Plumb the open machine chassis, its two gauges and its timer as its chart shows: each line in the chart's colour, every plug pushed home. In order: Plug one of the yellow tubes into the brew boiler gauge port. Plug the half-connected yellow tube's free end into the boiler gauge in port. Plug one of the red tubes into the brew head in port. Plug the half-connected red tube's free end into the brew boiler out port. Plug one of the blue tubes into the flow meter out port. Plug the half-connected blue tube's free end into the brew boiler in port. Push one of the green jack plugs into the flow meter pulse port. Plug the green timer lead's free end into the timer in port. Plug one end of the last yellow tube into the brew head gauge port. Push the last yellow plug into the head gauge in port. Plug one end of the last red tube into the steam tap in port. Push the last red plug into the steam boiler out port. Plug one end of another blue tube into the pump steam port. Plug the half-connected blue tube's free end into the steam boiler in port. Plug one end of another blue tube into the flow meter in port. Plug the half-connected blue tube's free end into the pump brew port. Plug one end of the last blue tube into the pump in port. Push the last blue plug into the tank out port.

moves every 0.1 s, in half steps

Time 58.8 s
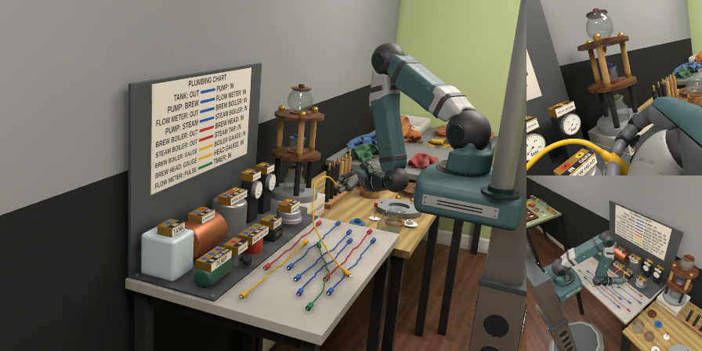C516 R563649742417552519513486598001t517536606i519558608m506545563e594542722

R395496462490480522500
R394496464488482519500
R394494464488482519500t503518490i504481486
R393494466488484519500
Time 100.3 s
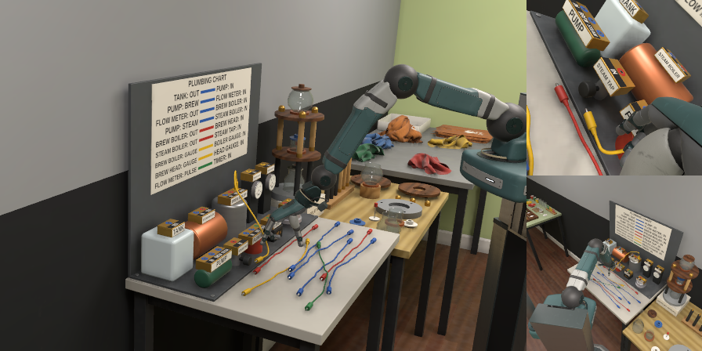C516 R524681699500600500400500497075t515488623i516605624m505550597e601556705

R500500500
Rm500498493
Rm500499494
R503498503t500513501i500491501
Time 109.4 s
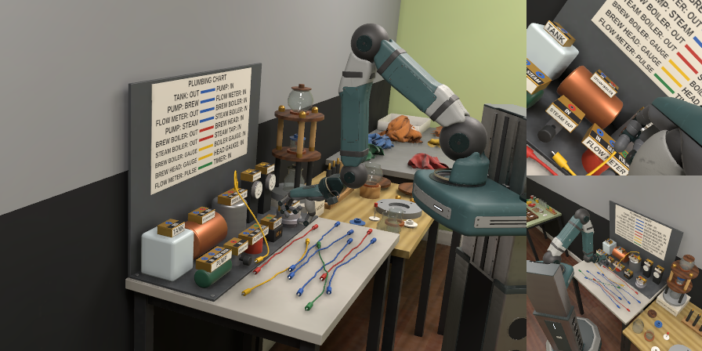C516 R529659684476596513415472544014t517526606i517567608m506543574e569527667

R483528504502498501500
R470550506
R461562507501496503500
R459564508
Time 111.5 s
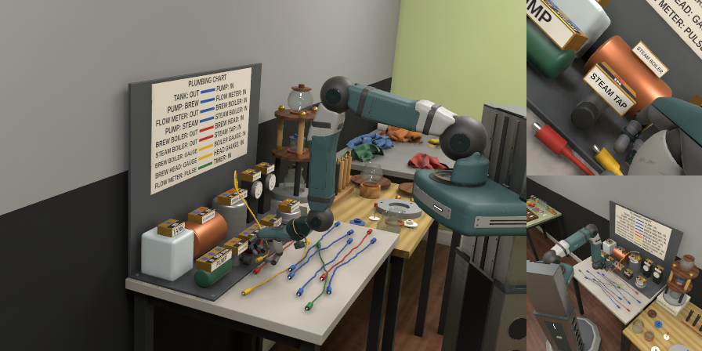C516 R508693689473595514413469539014t517526606i517567608m506543574e553563672

R497516503
R499508504
R499504502
hold
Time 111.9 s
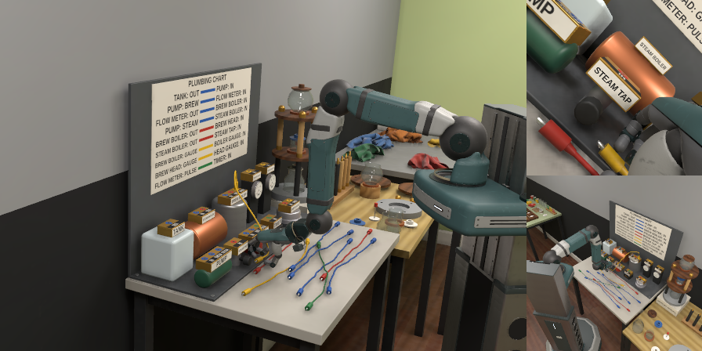C516 R508695689472595514413469539014t517526606i517567608m506543574e553565672

hold
Rt501501500
hold
Rt501505500i501495500
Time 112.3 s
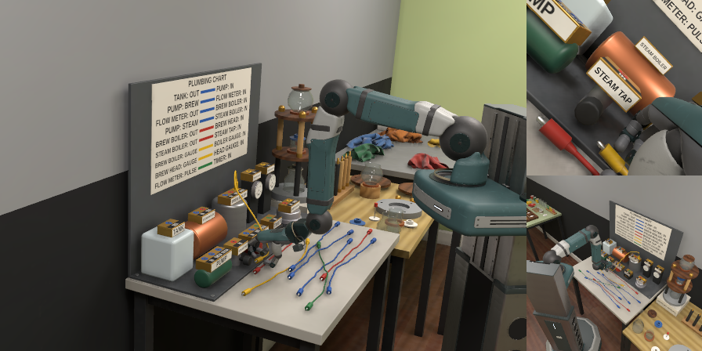C516 R508695689473595514413469539013t517527606i517567608m506543574e553565672

Ri500495500
Ri500495500
Ri501495500
Rt500501500i501495500
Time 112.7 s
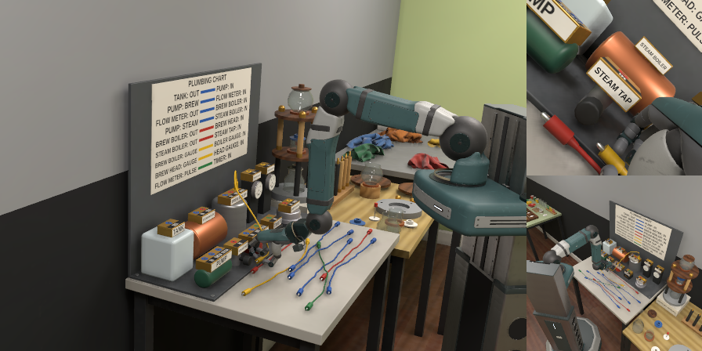C516 R508695689472595514413469539005t518532606i518561608m506543574e553565672

Rt500502500i501495500
Rt500503500i500495500
Rt499500500i500498499
Rt500503499i500496498m500500498
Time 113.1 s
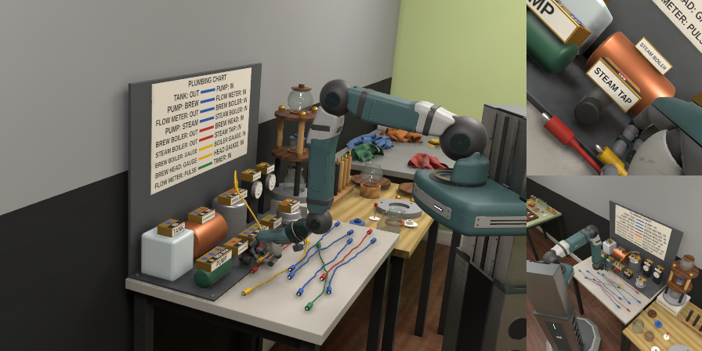C516 R508694689472595514413469539003t518532606i518558608m506543574e553565672

Rt500506498i501494497m500500497
Ri501494497m500500497
Ri501494497m500500497
Rt501506497m500500497
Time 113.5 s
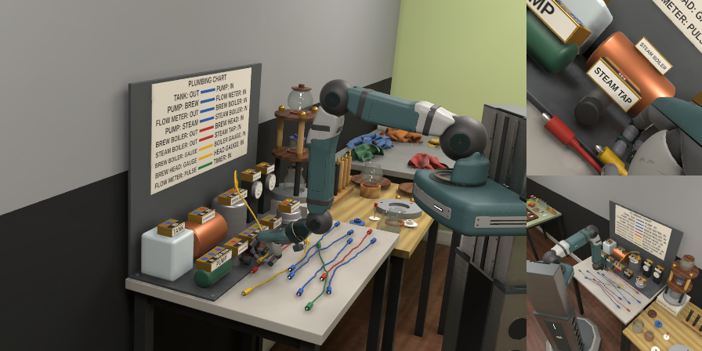C516 R508695689472595514413469539002t518534606i518557608m506543570e553565672

Ri501494497m500500497
Rm500500497
hold
R503498499t501508497i502492496m500500497
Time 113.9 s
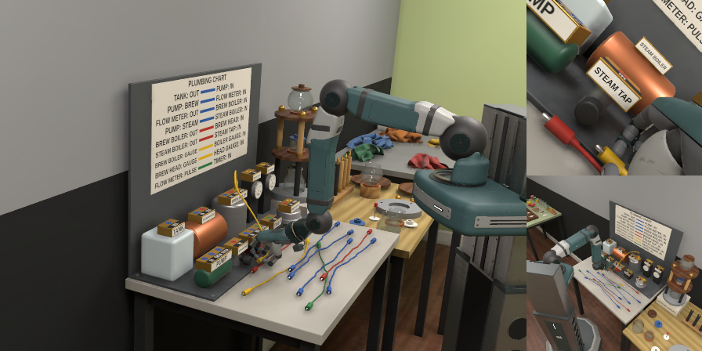C516 R508695689472595514413469539002t518534606i518557608m506543567e553565672

R508494497t501514493i503486492m500501498
R513486494t502520488i504481487m500501498
R518480492t503521488i504480487m500501498
R521472491m500501498
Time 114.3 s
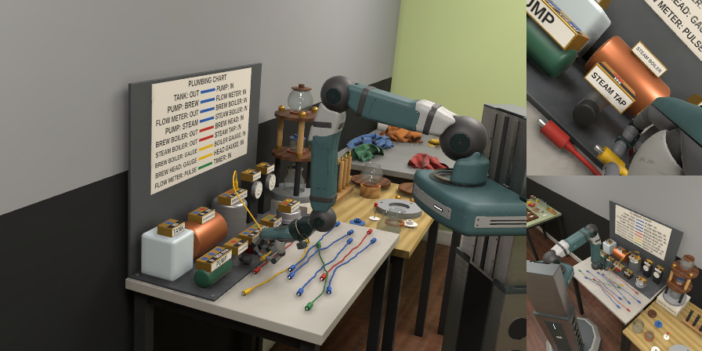C516 R511691688472595514413469539001t518535606i519556608m506544564e553563672

R522460493503498499500t503520488
R522452498507498498500
R520446510513494499500
R517442522520492499500
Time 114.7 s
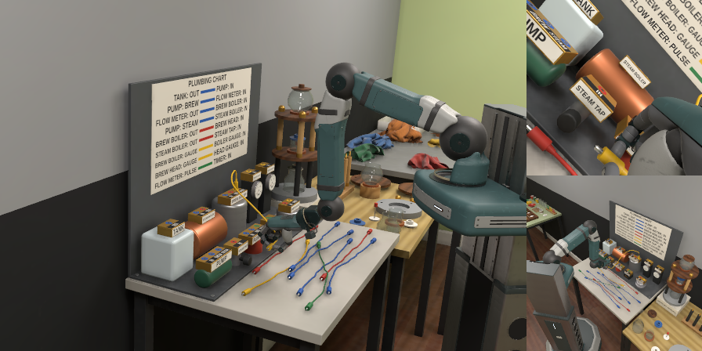C516 R515681689473594520412467534001t518535606i519556608m506545563e556554672

R514432535529490498500
R514422546538488495500
R515414555543486493500
R517412558548486493500
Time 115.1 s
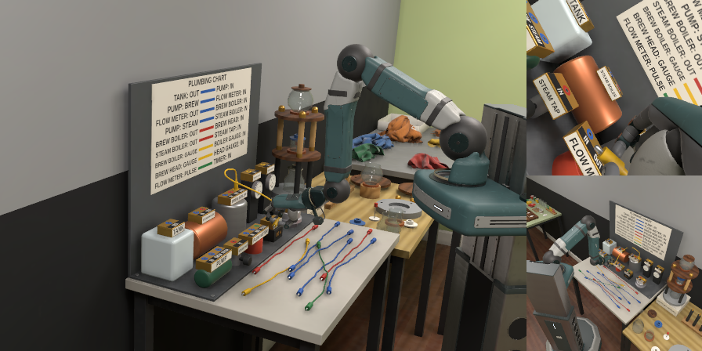C516 R518664699473587542408464517001t518535606i519556608m506545563e562541673

R517412562550488491500
R518418565551488490500
R519428567554490488500
R520438570557492485500
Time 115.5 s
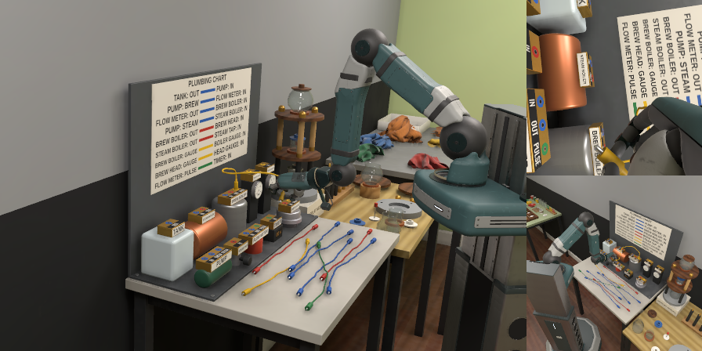C516 R522647713475568569405469496001t518535606i519556608m506545563e571531675

R520450570558492483500
R520464570556494483500
R520476570556496483500
R518486571557498481500
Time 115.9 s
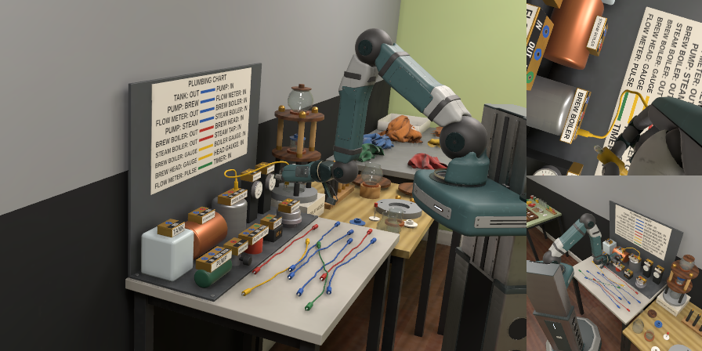C516 R526639728479538590403486483001t518535606i519556608m506545563e574531680

R513494578555500478500
R505496583553502478500
R486498587543504482500
R469498587531504486500
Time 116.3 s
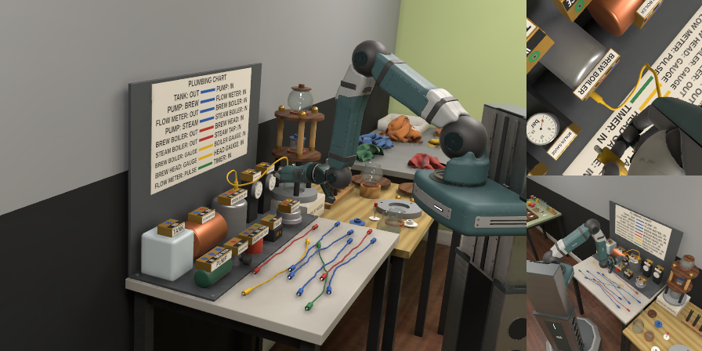C516 R525637746483509598402506483001t518535606i519556608m506545563e574539687

R454500581518502492500
R442500572508502497500
R436502566
R435502565
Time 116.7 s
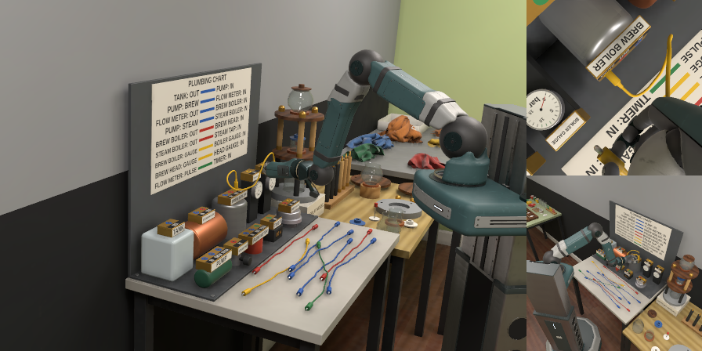C516 R514637761485503599402510485001t518535606i519556608m506545563e573546691

R435502565
R435502565
R439500560
R443500555497500501500
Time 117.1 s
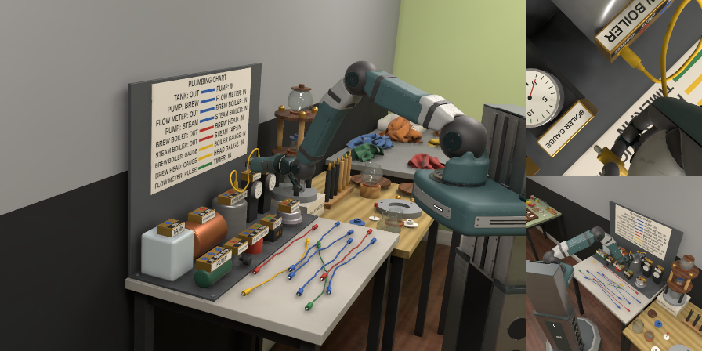C516 R501638775486503599402510485001t518535606i519556608m506545563e571554694

R451502544
R463504531
R476508519
R485512511
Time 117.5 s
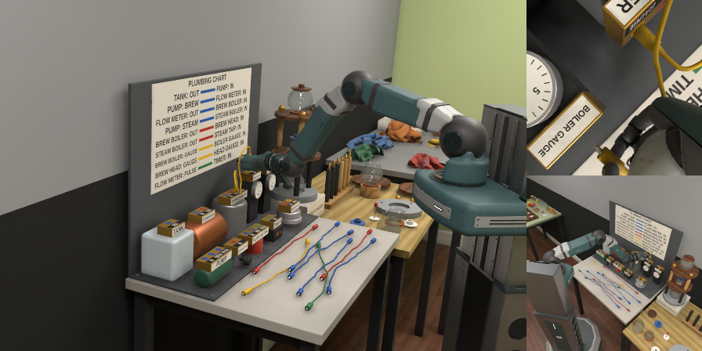C516 R495639782486503599401509485001t518535606i519556608m506545563e570561695

R492510503
hold
hold
hold
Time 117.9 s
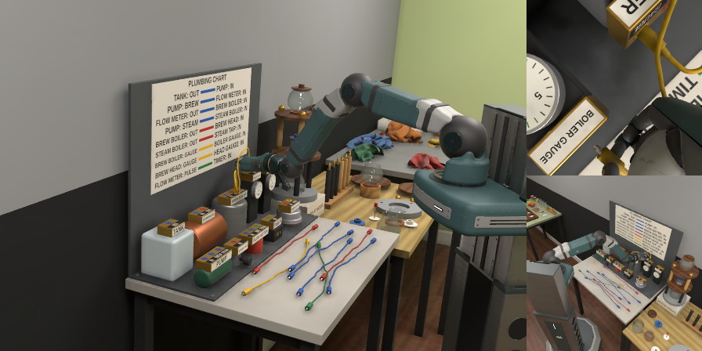C516 R494640782486504599402509485001t518535606i519556608m506545563e569562695

R501506498499500504500t503524484i505477482
R501510498497500507500t504527481i506475479
R501512498496500509500i506474479
R501508498498500510500
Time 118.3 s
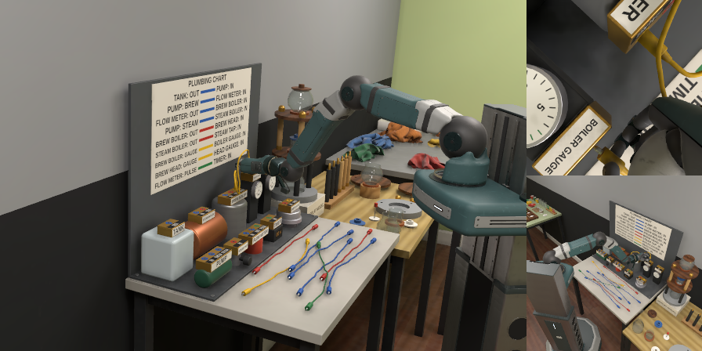C516 R494642781486505599401504486000t517535606i519557608m506545563e569564695

Ri506474478
R500502500499500502500
hold
hold
R502500501499500504500
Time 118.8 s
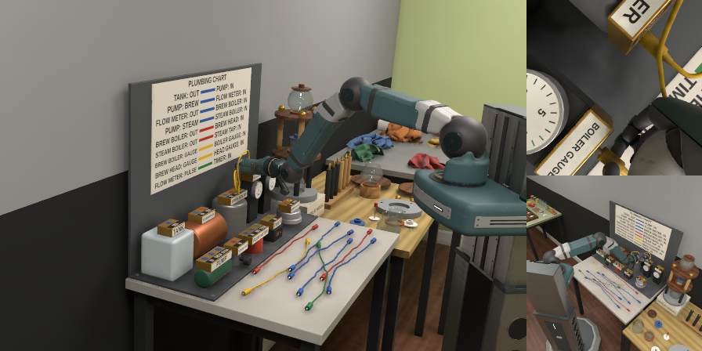C516 R494642781486505599401502486000t517535606i519557609m506545563e569565696

R504502501498500506500
R504506501
R502510501499500502500
R502512501
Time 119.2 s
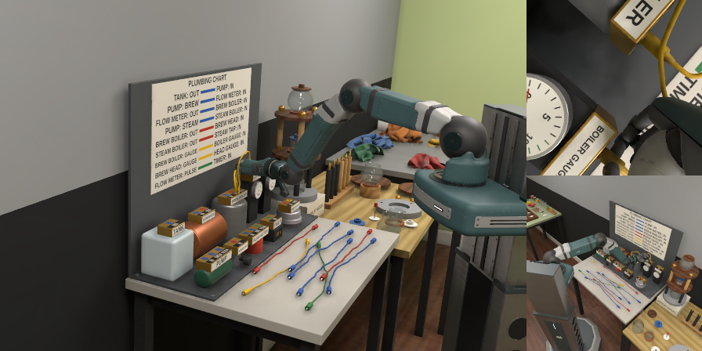C516 R495643782486505599401499486000t517536606i519557609m506545563e569567696

R504516501
R506520500498500499500
R506524500
R508530501
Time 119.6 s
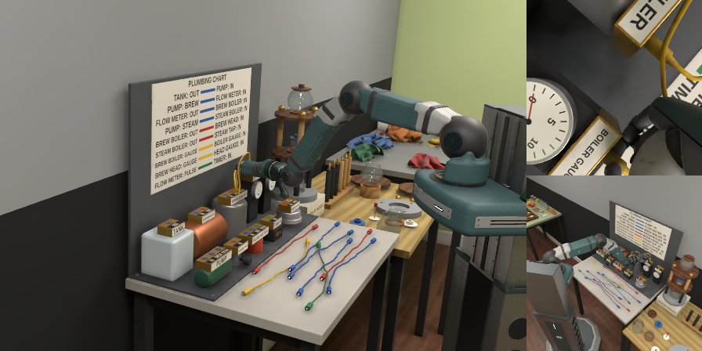C516 R495645782486505599401498486000t516536605i518557609m506545563e569568696

R509534504499502497500
R512536502
R511540500
R510532502
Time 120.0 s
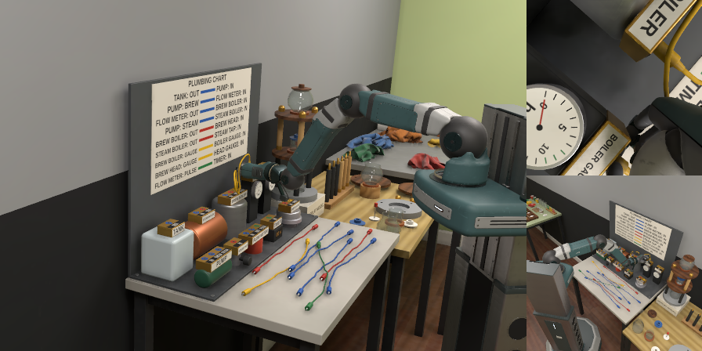C516 R495646782486505599401497487000t514538605i518559609m506545563e569570697

hold
hold
hold
R504518500
R501508498
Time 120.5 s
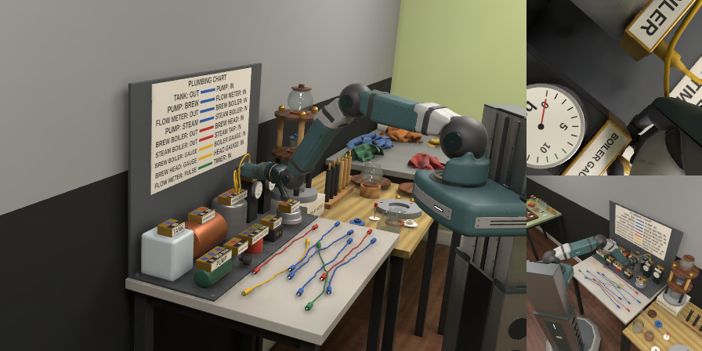C516 R496646782487506599401498487000t514539605i518560609m506545563e569570697

R498500499
R496494499501498498500
R494494498
hold
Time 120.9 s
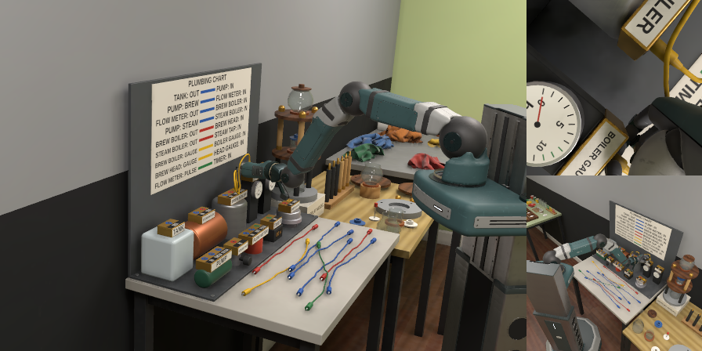C516 R495646782486506599401498486000t516538605i519559608m506545563e569569696

hold
Rt505522484i506474481m500500501
Rt503511493i503486491m500499505
Rt501497500i499502498m500498508
Rt501490503i499509500m500500506
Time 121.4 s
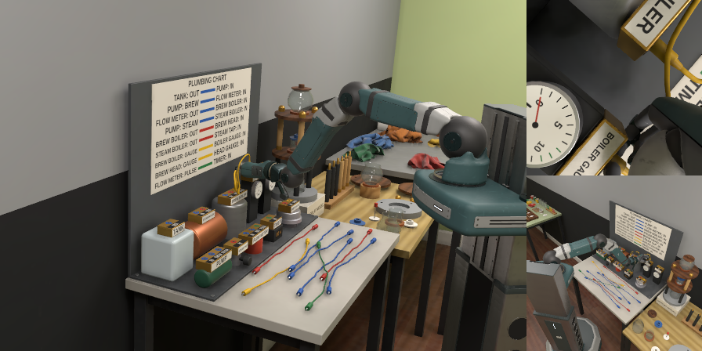C516 R495645782486505599401499486002t517535605i518559607m507543569e569569696

Rt501489503i499510500m500500503
Rt500490503i499508501m500500502
Rt500498499i500502500m500500504
hold
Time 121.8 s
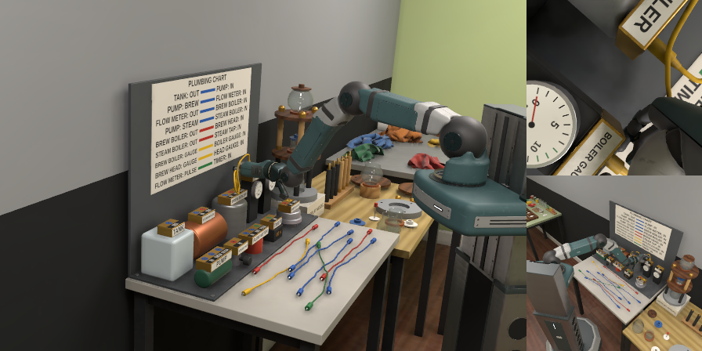C516 R495645782486505599401499486016t517525608i517568608m507544573e569568696

hold
hold
R501500492t500501500
R503496480500498500500
R510492469m499500500
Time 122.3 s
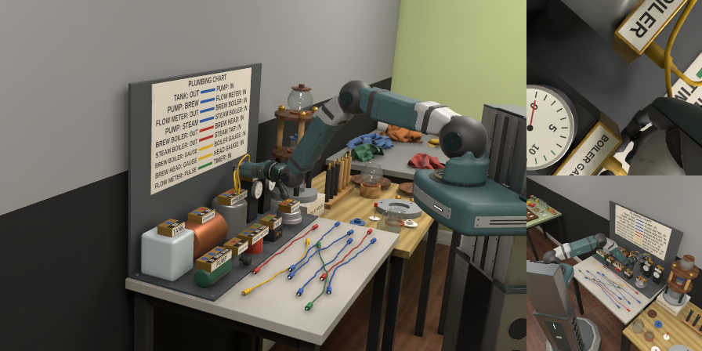C516 R495645780485506599401499485014t517526607i517567608m507544574e569567696

R517494466500498500500
R528494459
R543494450
R556492438
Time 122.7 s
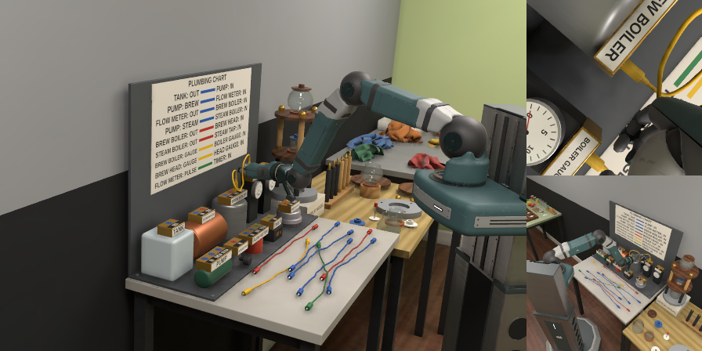C516 R501644771484506599401499484014t517527607i517567608m506544574e569560694

R568490428500500500500m501500500
R575490422
R577490420500500500500
R580490419
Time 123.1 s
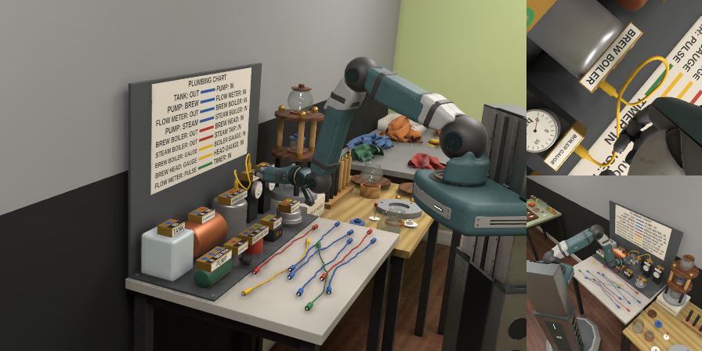C516 R515642755483506598401499483014t517527607i517567608m507544574e571550691

R580490419502500501500
R581494422496500500500
R580500424485500501500
R576508435469504503500
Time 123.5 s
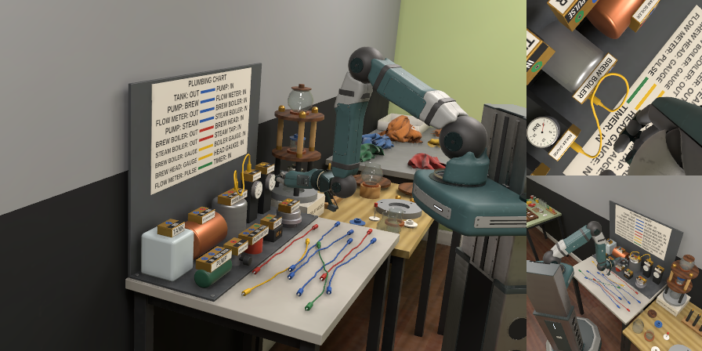C516 R531641738483511598402498483014t517527607i517567608m507544574e573543688

R566520450455508506500
R557528464446512507500
R547530473444516506500
R543530476444518506500
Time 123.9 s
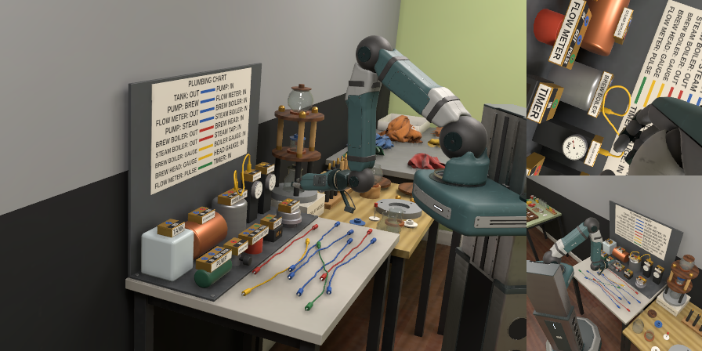C516 R543647729488544589401488493014t517527607i517567608m507544574e577535687

R541530477444522506500
R540528479447524505500
R538528480451526505500
R533524481455524504500
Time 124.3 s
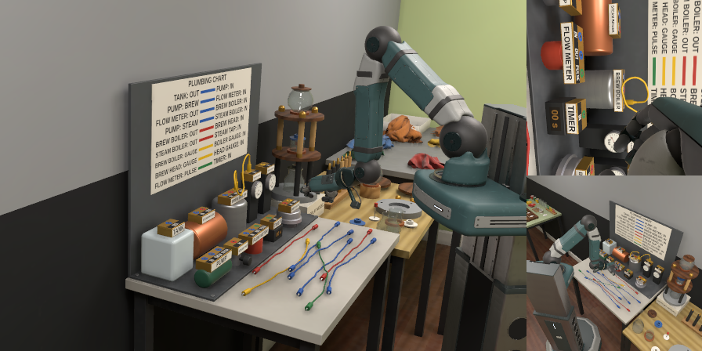C516 R552654723499573568402485514014t517527607i517567608m507544574e582529685

R527520485464522504500
R521516491474516501500
R515512495483512500500
R508506497489508500500
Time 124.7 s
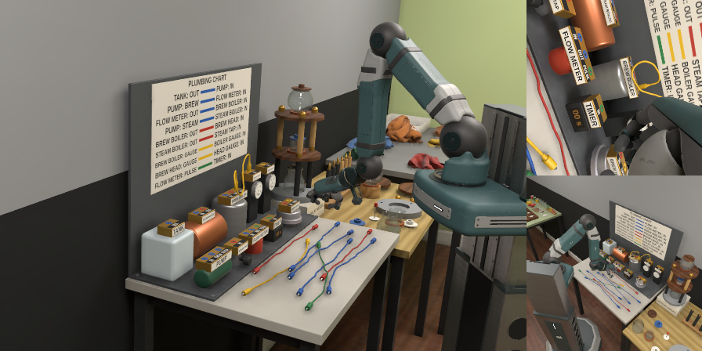C516 R556658720505586552405488529014t517527607i517567608m507544574e585526685

R503502497
hold
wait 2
B500500502
B500500508
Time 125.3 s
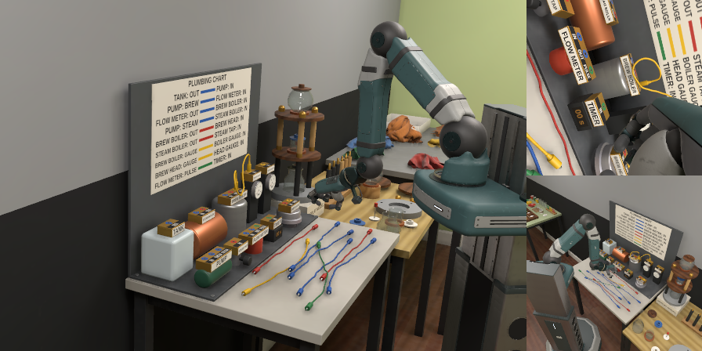C516 R557658720505587550406488531014t517527607i517567608m507544574e585526685

B500500519
B500500530
B500500540
R499500497 B500500548
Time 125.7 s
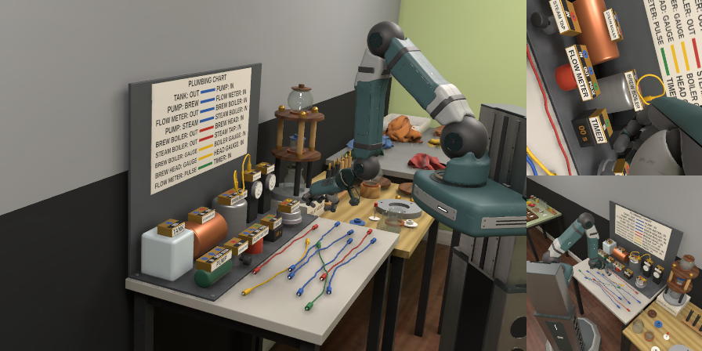C516 R551658713501587550404488524014t517527607i517567608m507544574e582526681

R499500497500500500500 B500500557
B500500564
B500500571
B500500576
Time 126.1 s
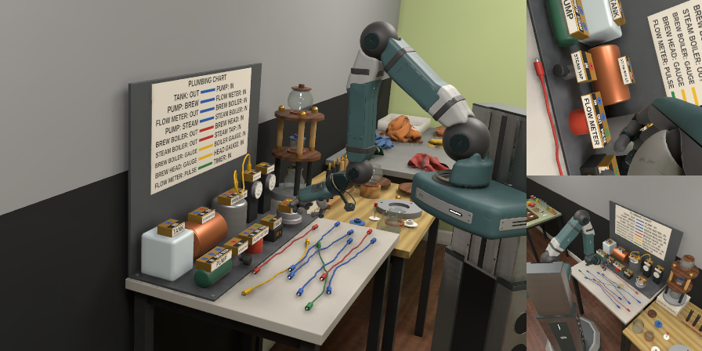C516 R539658695492587549401488506014t517527607i517567608m507544574e575526669

B500500580
B500500583
B500500585
B500500585
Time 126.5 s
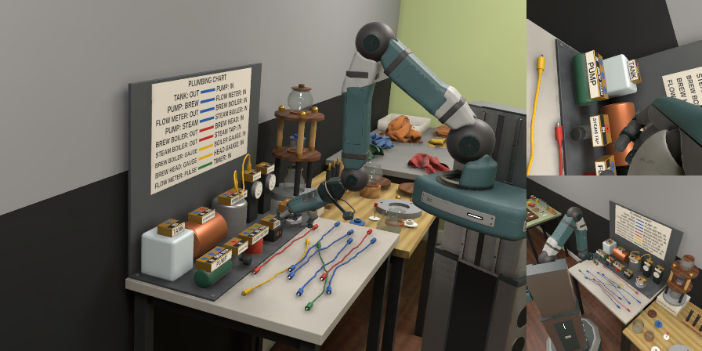C516 R529658669481587546402488482014t517527607i517567608m507544574e570526652

B500500584
B500500582
B500500578
B500500574
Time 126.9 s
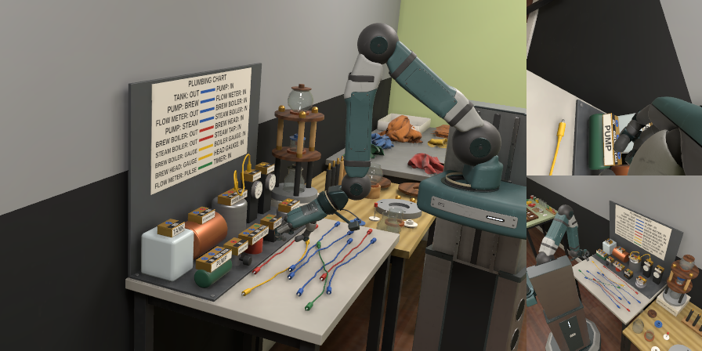C516 R525658641471587540409488460014t517527607i517567608m507544574e569526634

B500500568
B500500561
B500500553
B500500545
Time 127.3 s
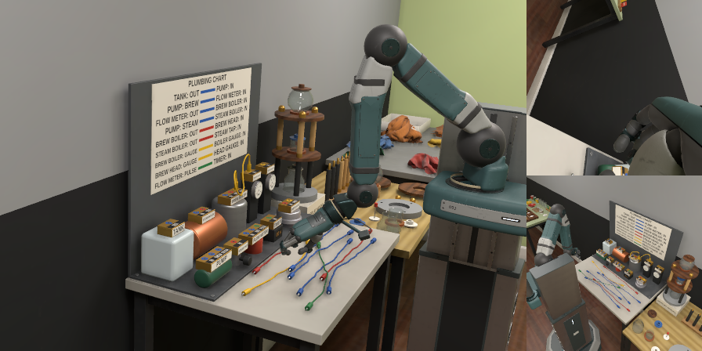C516 R527658620464587534418488444014t517527607i517567608m507544574e571526621

B500500535
R500500500 B500500526
B500500515
R499500502 B498500506
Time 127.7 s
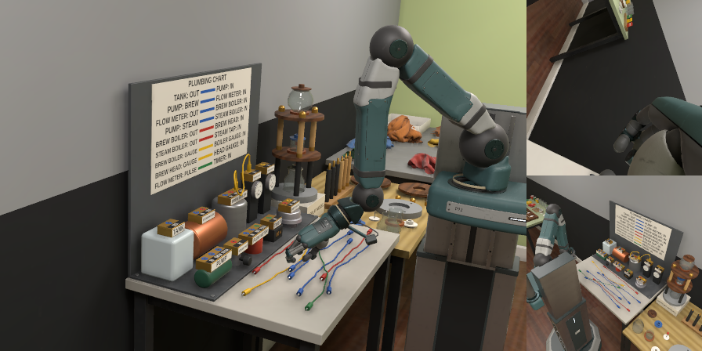C516 R529658610461587531423488438014t517527607i517567608m507544574e573526615

B490500500
B476500499
B461500498
B449500498
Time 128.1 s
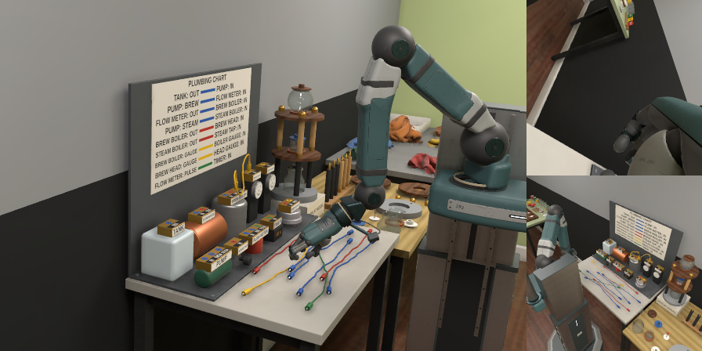C516 R532658618461587532423488438014t517527607i517567608m507544574e576526623

B442500498
B438500499
B439500499
B443500498
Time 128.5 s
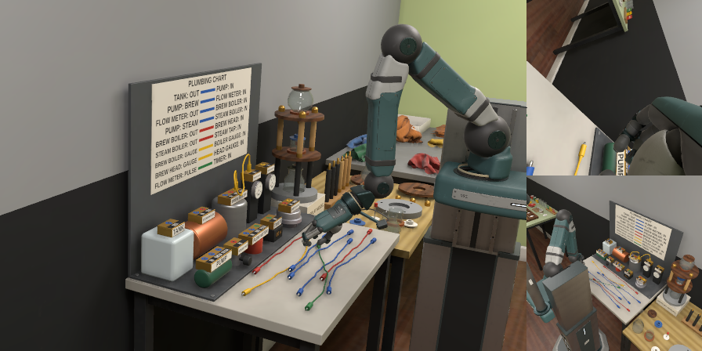C516 R542658642461587532422488438014t517527607i517567608m507544574e586526646

B452500498
B464500499
B479500500
B493500498
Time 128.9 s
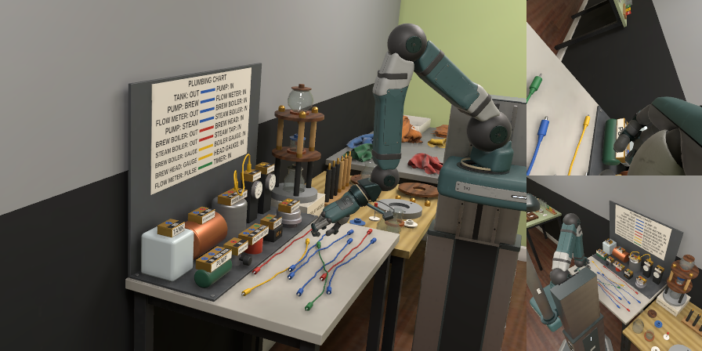C516 R548658657461587532422488438014t517527607i517567608m507544574e592526661

B500500492
B502500481
B500500470
R500500504 B500500459
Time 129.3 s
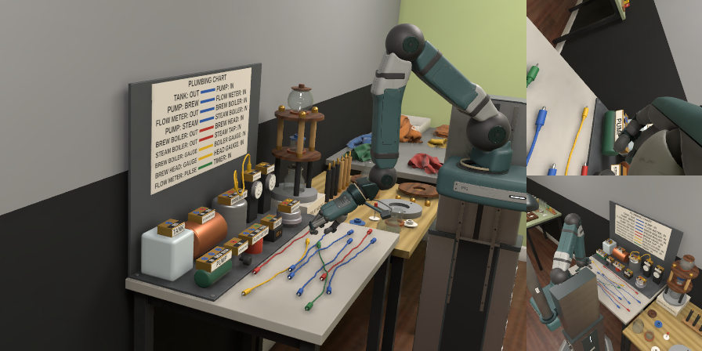C516 R547658662463587534419488442014t517527607i517567608m507544574e591526664

R499500502 B500500450
B500500441
B500500434
B500500427
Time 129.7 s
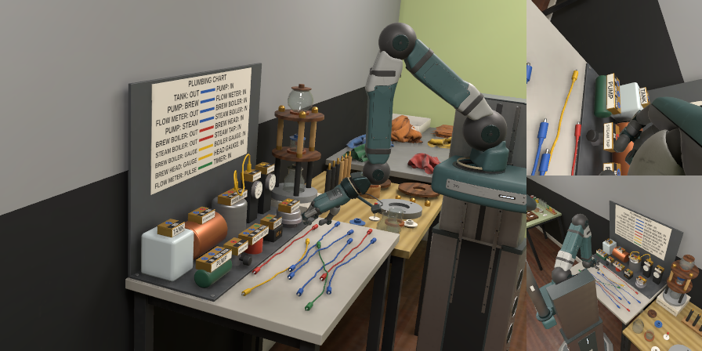C516 R544658681469587539411488456014t517527607i517567608m507544574e589526676

R499500502 B500500423
R499500502 B500500419
B500500417
B500500415
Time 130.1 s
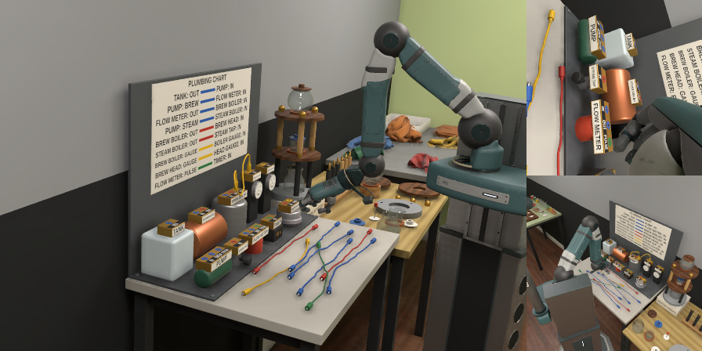C516 R547658709479587545403488478014t517527607i517567608m507544574e589526694

B500500416
B500500418
B500500421
B500500427
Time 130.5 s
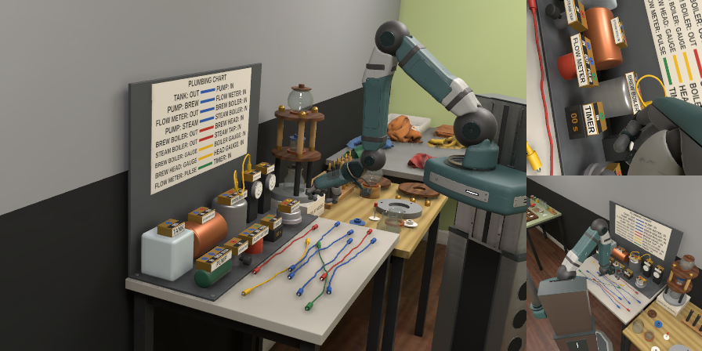C516 R556658735490587549401488501014t517527607i517567608m507544574e593526711

B500500433
B500500441
R500500500 B500500449
B500500459
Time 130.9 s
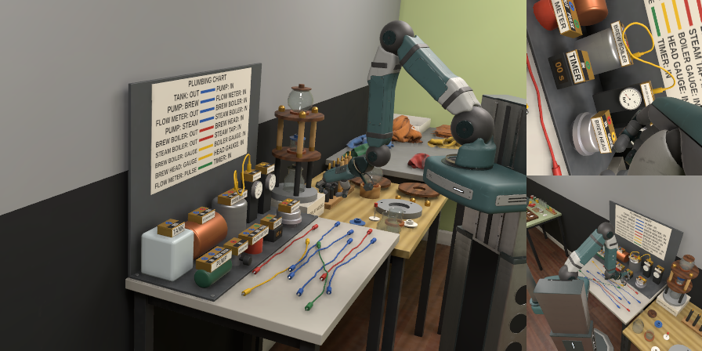C516 R566658753499587550402488519014t517527607i517567608m507544574e599526723

R501500498 B500500469
B500500480
B500500490
R498500499
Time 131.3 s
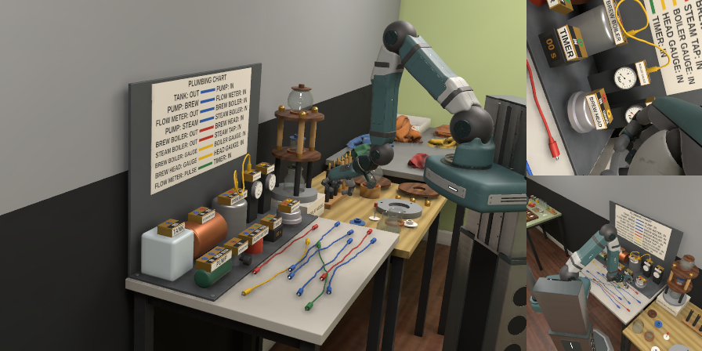C516 R571658759502587550404488525014t517527607i517567608m507544574e601526727

hold
hold
hold
R493512506495504502500
R487526512489510506500
